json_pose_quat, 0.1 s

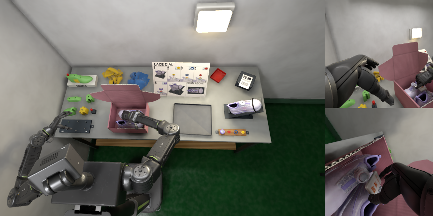R 506 1 109, 42 1 -91, 0 100 1, 32, tips 13 9 104, 13 70 105, 5 37 53, -8 35 47, -18 35 43. L 391 297 342, 32 -64 -70, -91 0 -42, 81, tips 13 10 103, 18 -89 104, 3 -90 105, -10 -90 102, -24 -88 86. Base. Camera 64 -358 1389, 37 8 -93, 3 -100 -7
{"right": {"position": [0.506, 0.001, 0.109], "rotation": [0.216, 0.002, 0.976, 0.004], "gripper": 0.032, "thumb": [0.013, 0.009, 0.104], "index": [0.013, 0.070, 0.105], "middle": [0.005, 0.037, 0.053], "ring": [-0.008, 0.035, 0.047], "little": [-0.018, 0.035, 0.043]}, "left": {"position": [0.391, 0.297, 0.342], "rotation": [0.092, 0.595, -0.703, 0.379], "gripper": 0.081, "thumb": [0.013, 0.010, 0.103], "index": [0.018, -0.089, 0.104], "middle": [0.003, -0.090, 0.105], "ring": [-0.010, -0.090, 0.102], "little": [-0.024, -0.088, 0.086]}, "base": [0.000, 0.000, 0.000]}

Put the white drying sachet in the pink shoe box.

{"right": {"position": [0.506, 0.001, 0.094], "rotation": [0.219, 0.001, 0.976, 0.001], "gripper": 0.018, "thumb": [0.014, 0.020, 0.103], "index": [0.014, 0.060, 0.104], "middle": [0.005, 0.037, 0.054], "little": [-0.018, 0.034, 0.043]}, "left": {"position": [0.390, 0.297, 0.342], "middle": [0.003, -0.089, 0.105], "ring": [-0.011, -0.090, 0.102]}}
